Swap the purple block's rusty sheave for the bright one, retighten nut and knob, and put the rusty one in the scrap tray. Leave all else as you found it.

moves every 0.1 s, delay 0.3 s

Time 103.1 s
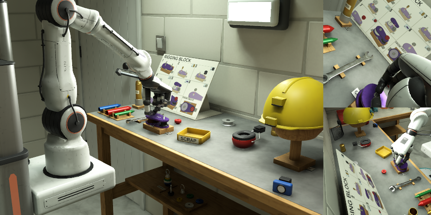C515 R491617655502600499552500585002t524550654i526582657m509565589r485561580l469560572e418503556

R498500500500477502500
R499500500501475502500
R498500500501470502500
R498500500501464502500
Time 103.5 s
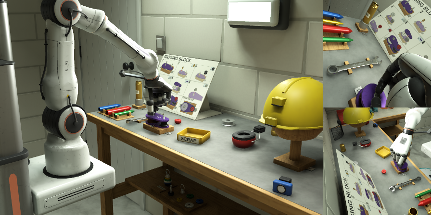C515 R491617655502600499523501597002t525550654i525583657m509565589r485561580l469560572e420503559

R498500500500459502500
R498500500500455502500
R498500500499450502500
R498500500499449503500
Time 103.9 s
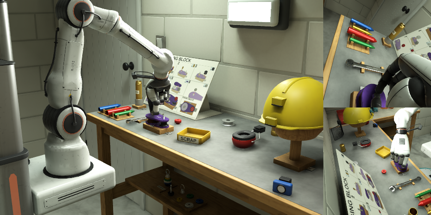C515 R491617655503600500482501598002t524550654i525582657m509565589r485561580l469560572e430504566

R498500500499451503500
R499500499498460502500
R499500499498472502500
R499500499498486502500
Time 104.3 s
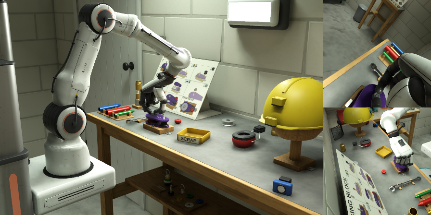C515 R491617656503600501421502561002t524550654i526582657m509565589r485561580l469560572e445510579

hold
hold
Rt500505498i501494497
Rt500501499i500498499
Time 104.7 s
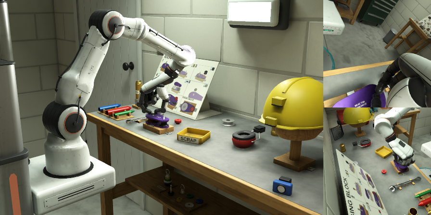C515 R490617656501600501402501521002t524550654i526582657m509565589r485561580l469560572e452516588

Rt500499500i500501500
Rt500498500
Rt500498500i500502500
Rt500497500i499502500
Rt500494500i499507499m500499503r500499502l500499502
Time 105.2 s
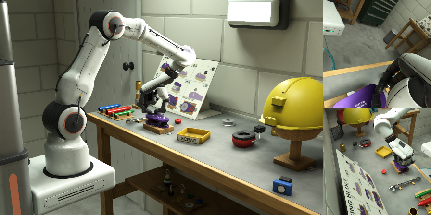C515 R490617656501600500402501521003t524549654i525583657m509565589r485561580l469560572e452516588

Rt500495501i499507500m500498509l501497504
Ri499504500m500497511r500498508l501497508
Ri500501500m500499510r500498506l501499505
R499499499500503500500m500500507l500500504
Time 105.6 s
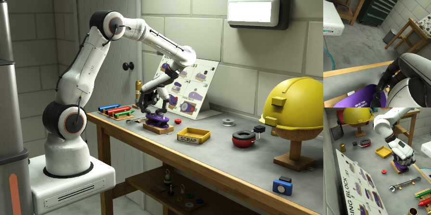C515 R490618656501600500402501522011t524544654i525589656m509564591r486560581l468559574e452516588

R500499499500512500500m500500503r500500503l501500502
R500499499501523500500m499500502r500500503l501500502
R501499498501537499500r500500503l501500502
R500499498501547499500m500500502r500500503l500500502
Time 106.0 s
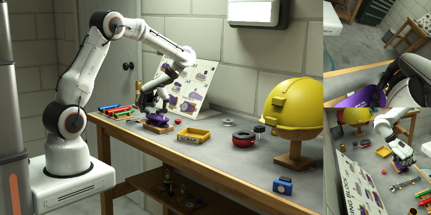C515 R490618656500600500403500526013t524542655i525591656m509562604r486558588l469557580e452516588

R500498497501552499500r500500503l500499502
R500498497502551499500
R501498497502548498500r500499501l501499501
R500498497501543498500
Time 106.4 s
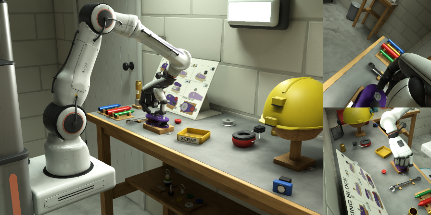C515 R490618656500600498427501568013t524542655i525591656m509561605r486558591l469557583e445510579

R499498498501537498500
R499498499502530498500
R500498499501525498500
R500499498500523498500
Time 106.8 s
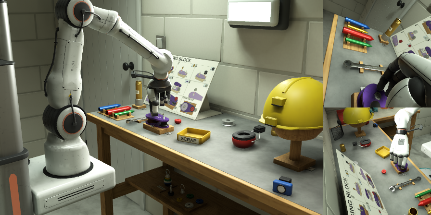C515 R491618655499600498497502600013t524542655i525591656m509561606r486557593l470555585e430504566

R499499498500520498500
R499499499500517498500
R500499500500516499500
R500499500500515499500
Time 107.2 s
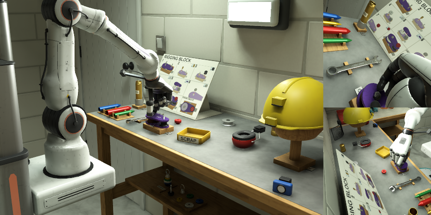C515 R491618655499600499535501594013t524542655i525591656m509561606r486557593l470555585e421503559

R500498499500514499500
R499499499500513499500
R500500499500513499500
R500500499499514499500
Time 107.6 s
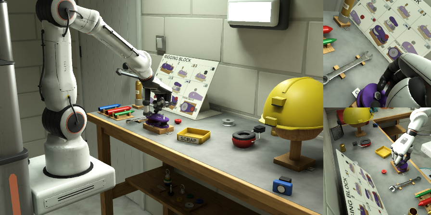C515 R491617655500600500554500584013t524542655i525591656m509561606r486557593l470555585e418503556

R500499499499515499500
R500498500500516499500
R500499499500517500500
R500499499499522500500
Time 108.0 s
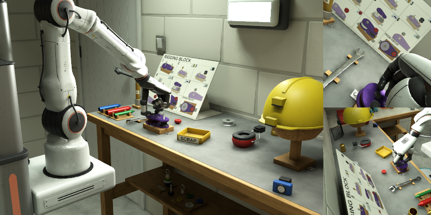C515 R490617655500600500572500569013t524542655i525591656m509561606r486557593l470555585e417503555

R500499499499526499500
R499499500499529499500
R499500499499535499500
R499500499499543500500
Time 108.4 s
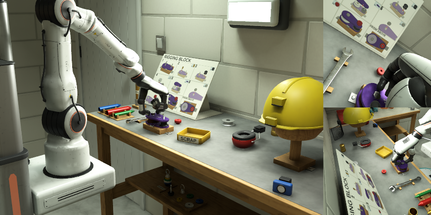C515 R490617655500600500590500545013t524542655i525591656m509561606r486557593l470555585e417503556

R499500500499548500500
R499500500498551500500
R498501500498551501500
R498501500499552501500
